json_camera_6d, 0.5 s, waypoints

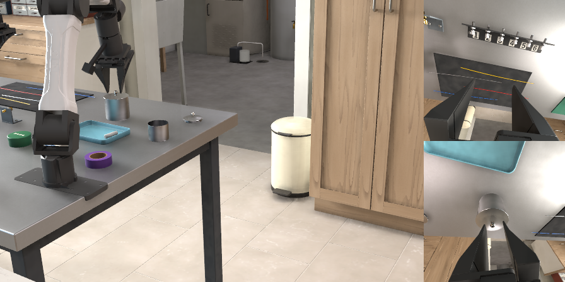R -262 -140 1530, 8 78 61, -99 -3 17, 34. L -674 -241 1670, 8 92 39, -84 -14 52, 75. Camera 471, -3 -94 -35
{"right": {"position": [-0.262, -0.140, 1.530], "rotation": [-0.153, 0.619, -0.771, -0.985, -0.033, 0.169], "gripper": 0.034}, "left": {"position": [-0.674, -0.241, 1.670], "rotation": [-0.533, 0.367, -0.763, -0.843, -0.144, 0.519], "gripper": 0.075}}

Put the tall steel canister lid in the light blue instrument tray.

{"right": {"position": [-0.259, -0.135, 1.532], "rotation": [-0.153, 0.620, -0.769, -0.985, -0.033, 0.169], "gripper": 0.022}, "left": {"position": [-0.673, -0.241, 1.670], "rotation": [-0.533, 0.367, -0.762, -0.842, -0.144, 0.519], "gripper": 0.075}}
